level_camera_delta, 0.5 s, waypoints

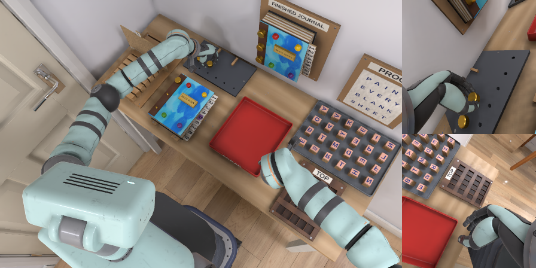R 70 861 227, -39 71 59, 39 70 -59, 19, tips 12 24 104, 20 55 105, 5 56 105. L -90 987 671, -1 100 -1, -84 -1 -55, 17, tips 12 -24 104, 20 -53 105, 5 -53 105. Base. Camera 1029, -12 92 36, 99 12 0

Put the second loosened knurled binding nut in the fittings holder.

R500500500500500500501t500500500i500501500m500500500 L504519506501510499485t501488497i499506498m500507497 B500500500
